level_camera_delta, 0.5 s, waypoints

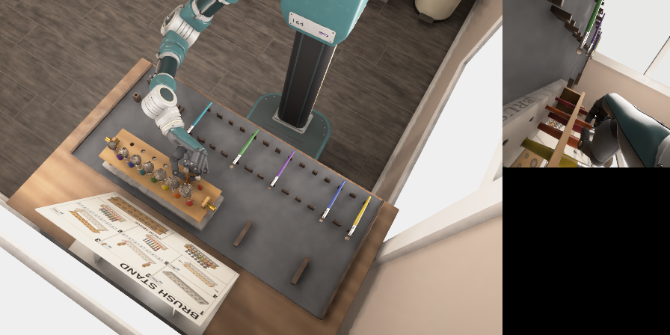R -111 966 350, -13 26 -96, 99 -1 -13, 0, tips 18 34 106, 19 55 108, 7 44 68, -10 41 61, -22 40 55. Base. Camera 1083, 5 92 38, 100 -6 0

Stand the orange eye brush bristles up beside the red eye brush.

R500506500500500500504t500497500i499503500m500500500r500500500l500500500 B500500500
